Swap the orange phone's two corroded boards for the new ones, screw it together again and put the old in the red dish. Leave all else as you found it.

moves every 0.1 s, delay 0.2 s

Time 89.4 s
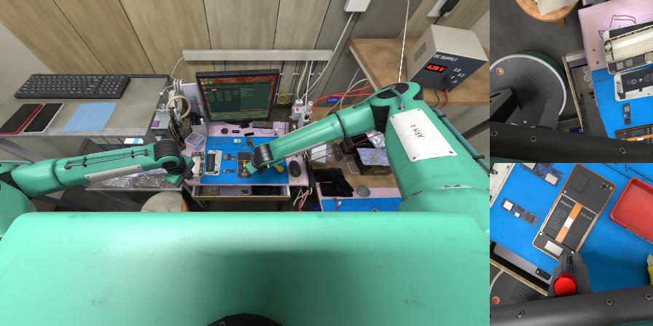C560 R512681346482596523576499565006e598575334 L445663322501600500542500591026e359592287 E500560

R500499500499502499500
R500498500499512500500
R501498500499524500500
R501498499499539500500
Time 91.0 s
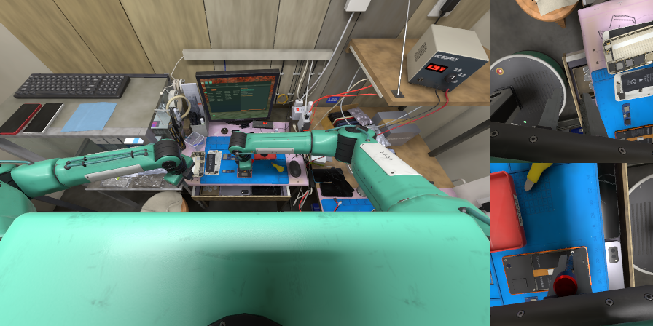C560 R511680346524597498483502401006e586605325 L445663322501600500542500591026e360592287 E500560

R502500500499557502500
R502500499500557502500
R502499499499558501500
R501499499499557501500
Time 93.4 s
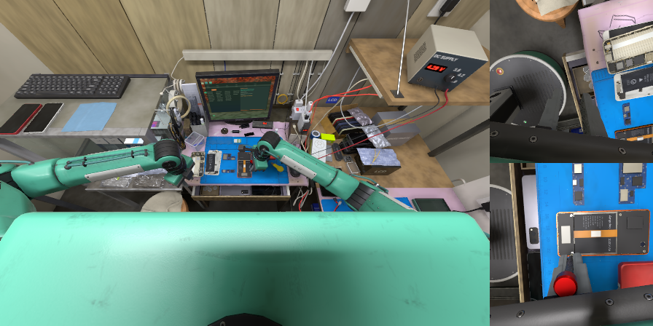C560 R511681346473596499485497599006e602633294 L445663322501600500542500591026e359592287 E500560

R502505498500474499500
R502505499501458498500
R501505499501447498500
R501505499501441497500
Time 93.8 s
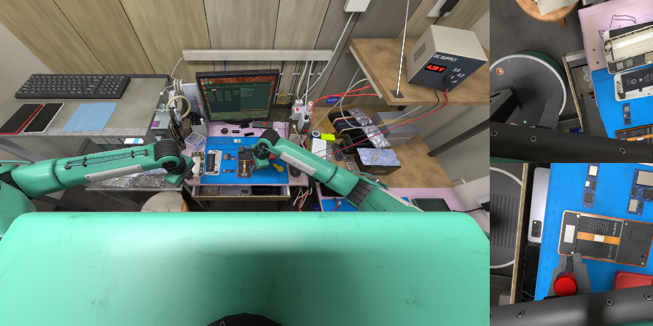C560 R511681346476597491453497588006e602629299 L445663322500600500542500591026e359592287 E500560

R501505499501439498500
R501505499502439498500
R501505498502440498500
R501505498502440498500
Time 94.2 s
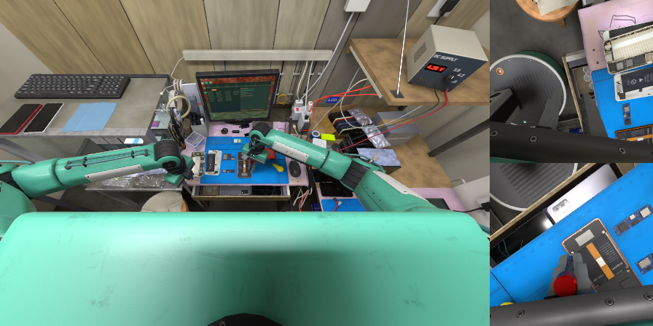C560 R511681346493597477402498520006e595620312 L445663322501600500542500591026e360592287 E500560

R501505498501440498500
R501505498501439498500
R501505498501439499500
R501505498501440499500
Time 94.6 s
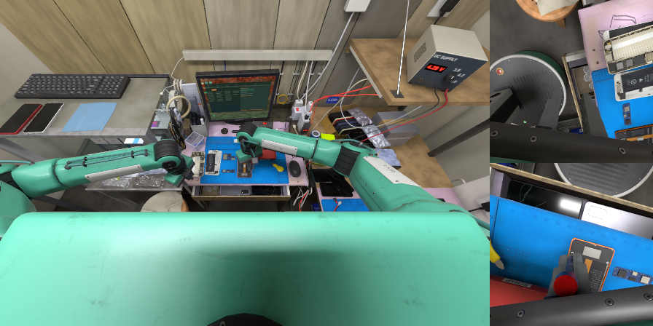C560 R511681346515597483422501438006e588611321 L445663322501600500542500591026e360592287 E500560

R502505498501440499500
R502505497501439499500
R502505497501439499500
R502505498500440498500
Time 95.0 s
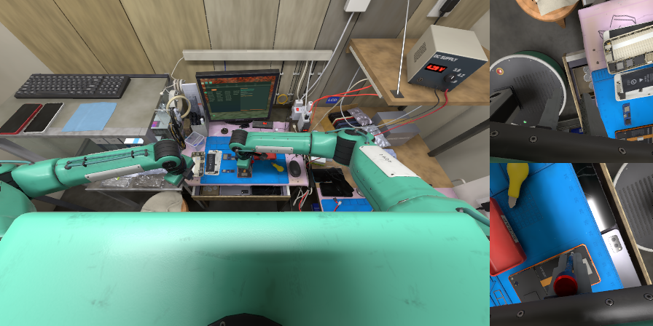C560 R511681346524597503498503400006e586603327 L445663322501600500542500591026e360592287 E500560

R502505498500440498500
R502505498500438498500
R503505498500439499500
R503505498500440498500
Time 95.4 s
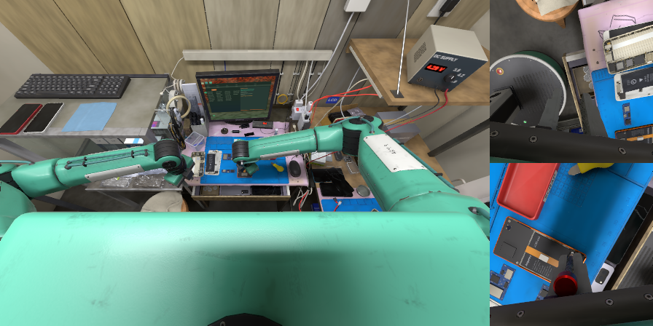C560 R511681346515596522576503435006e589594331 L445663322501600500542500591026e360592287 E500560

R503505498500440498500
R503505498500440498500
R503505498500441498500
R503505498500452498500
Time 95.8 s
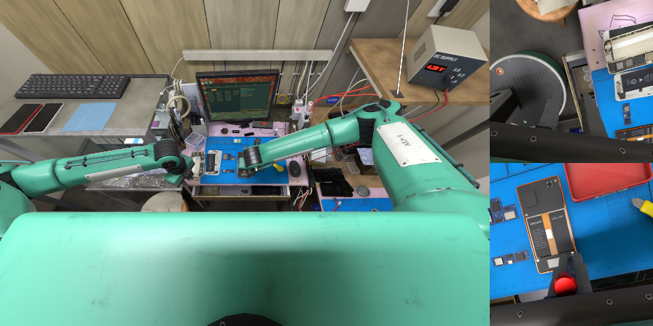C560 R511681346494596528599501516006e596582333 L445663322501600500542500591026e360592287 E500560

R503505499500465498500
R503505499500481499500
R503505498500493499500
hold
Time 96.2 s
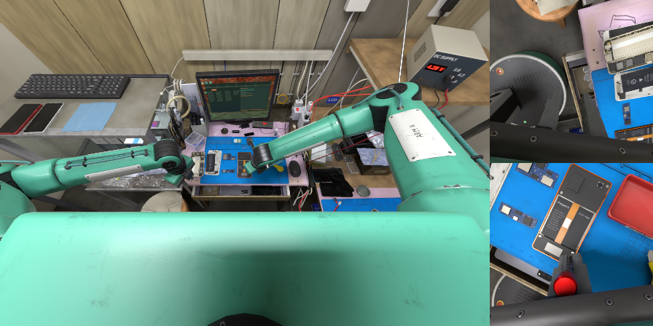C560 R512681346482596522577500564006e597574334 L445663322501600500542500591026e360592287 E500560

hold
hold
R501502499
R500499499498502499500
R500498500498512500500
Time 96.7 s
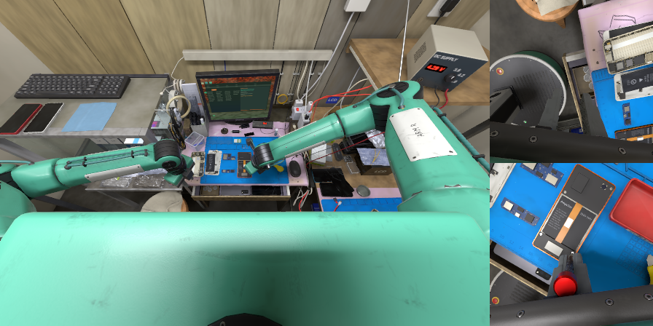C560 R512681346482596523576499565006e597574334 L445663322501600500542500591026e360592287 E500560

R500498500499525500500
R500498499500540500500
R500499499499551501500
R500499500499557502500e488529495
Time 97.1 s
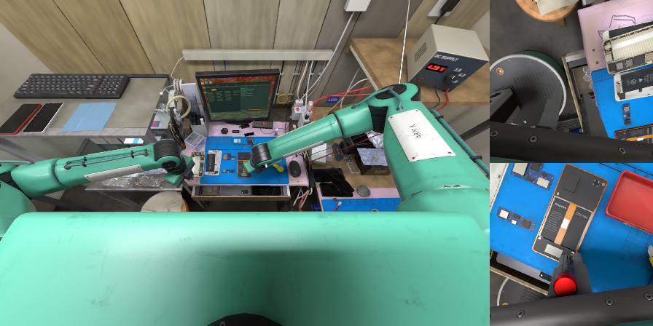C560 R511680346488596524590500543006e596579333 L445663322501600500542500591026e359592287 E500560

R500499500499559502500
R499499500500559501500
R500500499499558501500
R500500499499558501500
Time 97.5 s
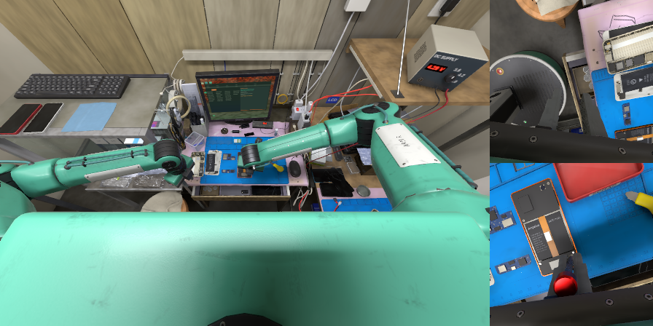C560 R511680346508597525593502462006e591591331 L445663322501600500542500591026e360592287 E500560

R501500500499557501500
R501499500500558502500
R501499500500558502500
R501499499499558501500
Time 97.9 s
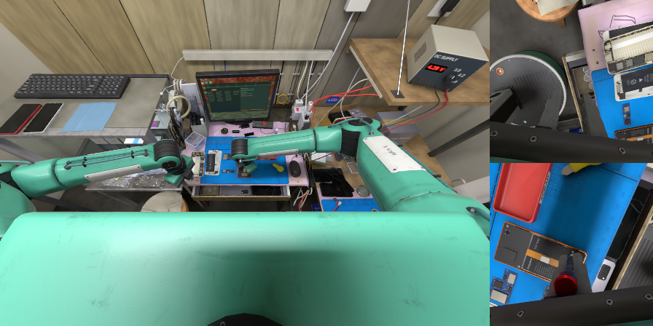C560 R511680346523597510532502405006e587601328 L445663322501600500542500591026e360592287 E500560

R501499500499557501500
R501500500499558501500
R502500500500558502500
R502499499500558502500
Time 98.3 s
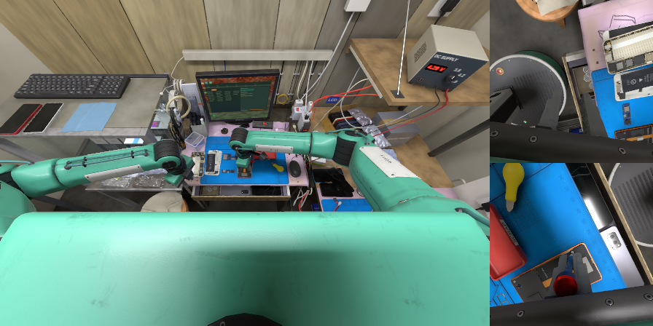C560 R511680346521597489450501414006e587609323 L445663322501600500542500591026e360592287 E500560

R502499499499558501500
R501500499499558501500
R502500499499558502500
R502499498499558502500
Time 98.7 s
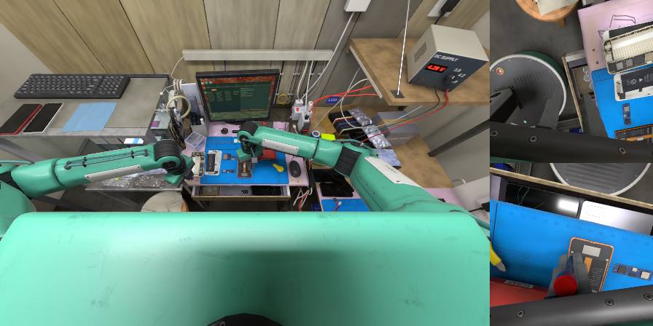C560 R511680346504597478402499481006e592616316 L445663322501600500542500591026e359592287 E500560

R502499498499557501500
R501500499499551501500
R500501499499544501500
R501502499500531501500
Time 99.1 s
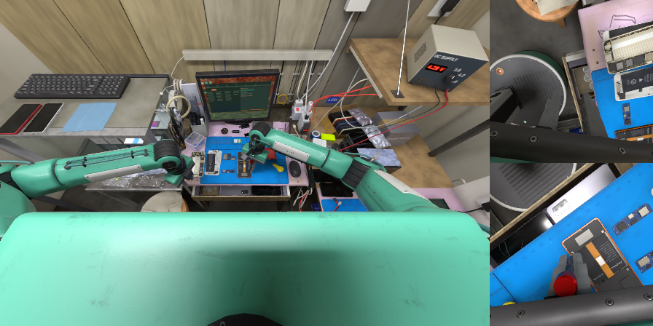C560 R511680346484597482420498560006e600624306 L445663322501600500542500591026e359592287 E500560

R501503498500521501500
R501502499500510500500
hold
hold
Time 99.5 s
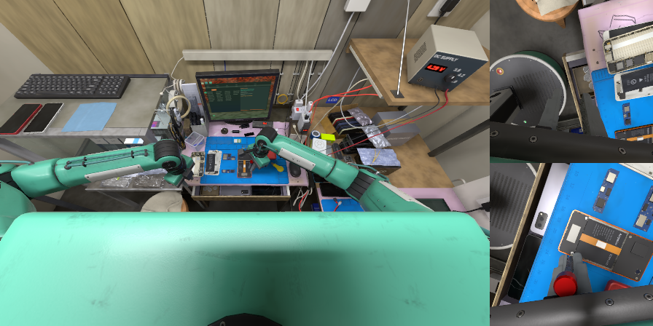C560 R511681346476597491452497588006e602627300 L445663322501600500542500591026e359592287 E500560

R501503498500488500500
R502505498500475499500
R502505498501459498500
R501505498501448498500
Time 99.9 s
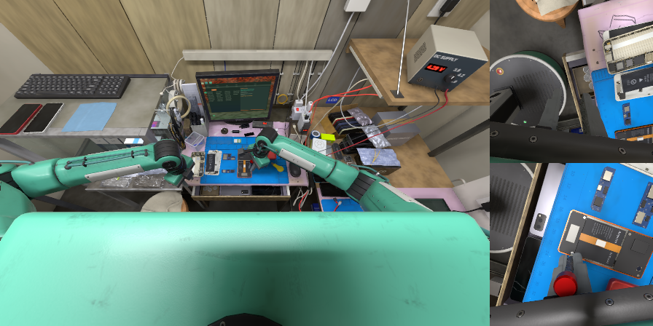C560 R511681346477597488443497582006e602626303 L445663322501600500542500591026e359592287 E500560

R501505498501442497500
R501505498501441497500
R501505498501442498500
R501505498501441498500
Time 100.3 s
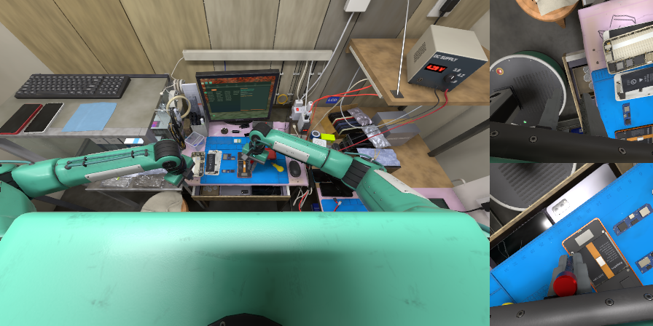C560 R511681346493597478403498523006e595618314 L445663322501600500542500591026e360592287 E500560

R502505498501441498500
R502505498501442498500
R502505498501441499500e489487512
R502505498501441499500
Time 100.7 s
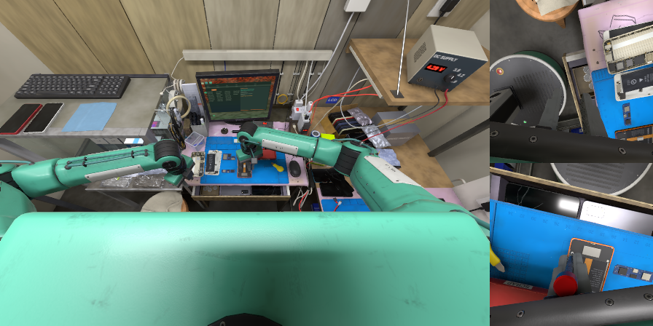C560 R511681346513597482418501443006e588610322 L445663322501600500542500591026e360592287 E500560

R502505498501441498500
R502505498501440498500
R502505498500442498500
R503505498500441498500
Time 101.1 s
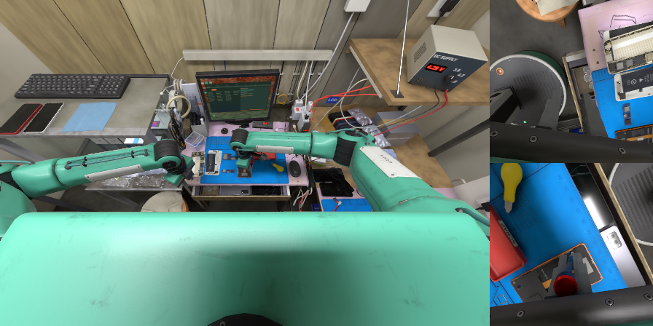C560 R511681346524597500489503401006e586603327 L445663322501600500542500591026e360592287 E500560

R503505498500441499500
R503505498500441499500
R503505498500441498500
R503506498500443498500
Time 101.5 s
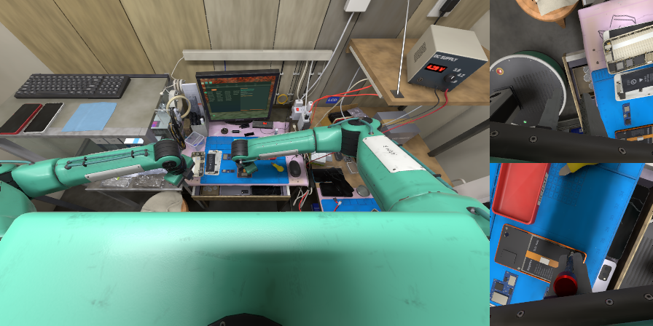C560 R511681346517597520567504426006e590594331 L445663322501600500542500591026e360592287 E500560

R503505499500454498500
R503505499500466498500
R503505499500481499500
hold
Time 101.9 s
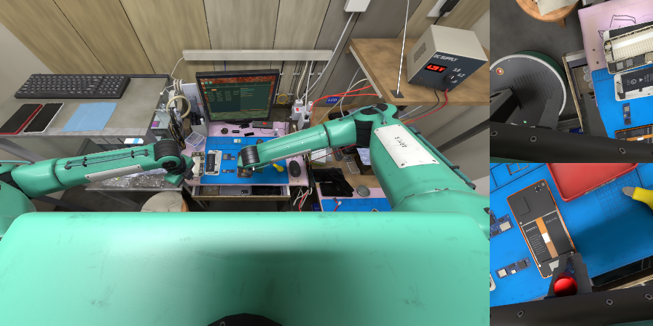C560 R511681346501596528599502489006e594586332 L445663322501600500542500591026e359592287 E500560

hold
R502505499
hold
R502503499499497499500
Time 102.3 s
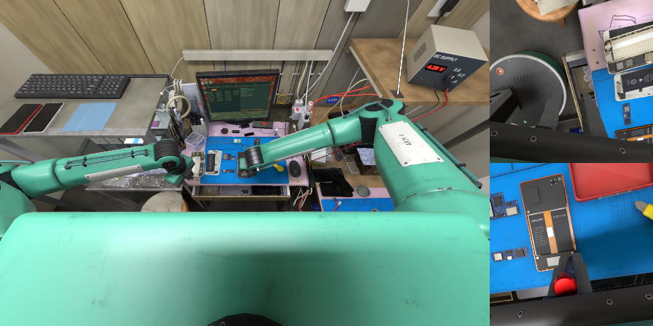C560 R511681346498596528600502500006e595585332 L445663322501600500542500591026e360592287 E500560

R501501499500492499500
R501500500500489499500
R500500501500487499500
R500500502501486499500
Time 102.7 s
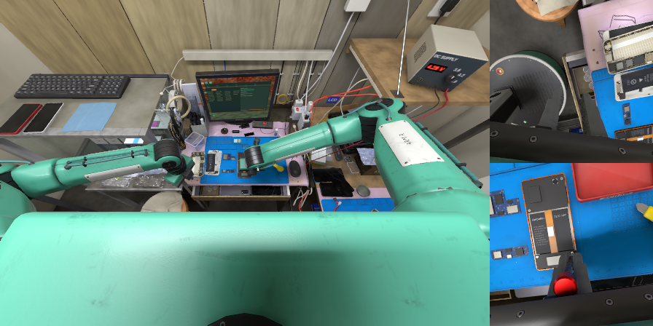C560 R511681345497596528600501507006e595583332 L445663322501600500542500591026e359592287 E500560

R500500502501485500500
R500499502500488500500
R500498502
R499497502
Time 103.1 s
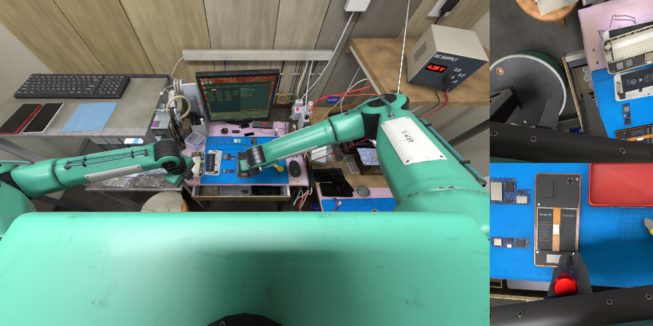C560 R511681346492596527596501527006e596580333 L445663322501600500542500591026e360592287 E500560

R499495502
R499494501500506500500
R500496500500517500500
R500499499500530500500
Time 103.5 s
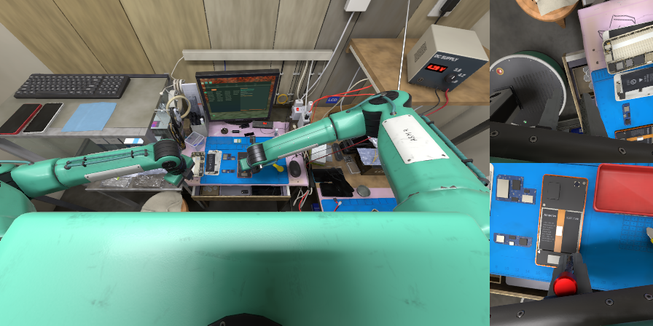C560 R510680348491596527596501528006e595579333 L445663322501600500542500591026e360592287 E500560

R500499499499544501500
R500498499499552502500
R501498498499554501500
R502499498500555501500
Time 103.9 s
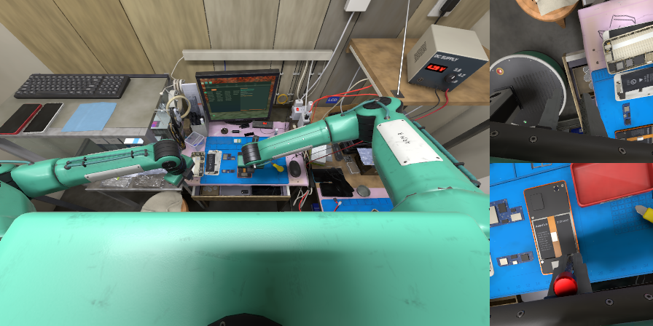C560 R510679348504596527598502478006e591588332 L445663322501600500542500591026e359592287 E500560

R502499497500555501500
R502500497499554501500
R502500498499555502500
R502500499499555502500
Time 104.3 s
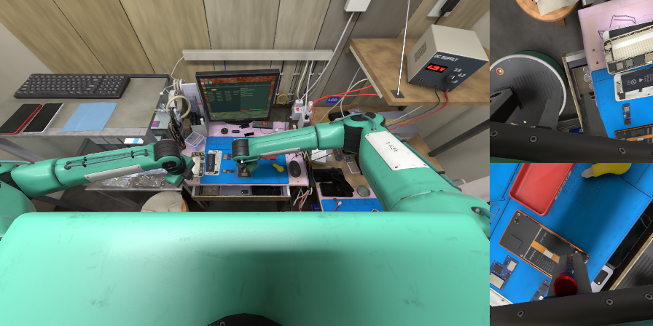C560 R510679347521597516552503415006e586597329 L445663322501600500542500591026e360592287 E500560

R502501499499555501500
R502501498500554501500
R502501498500554501500
R502500499499549501500
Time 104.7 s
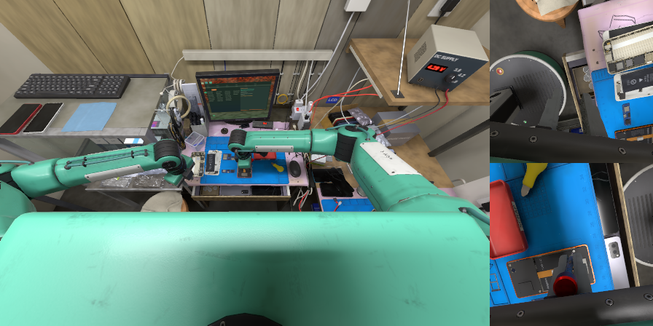C560 R511679347524597495474501403006e586606325 L445663322501600500542500591026e360592287 E500560

R502500500499538501500
R501499500500523501500
R501499499501510500500
hold
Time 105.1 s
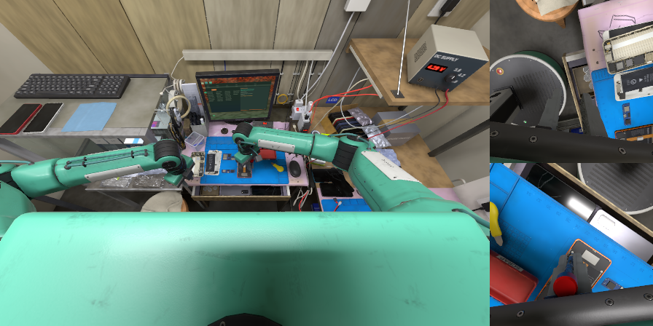C560 R511680346515597482421500438006e588611321 L445663322501600500542500591026e360592287 E500560

R500499499500500500500
hold
hold
R501502499
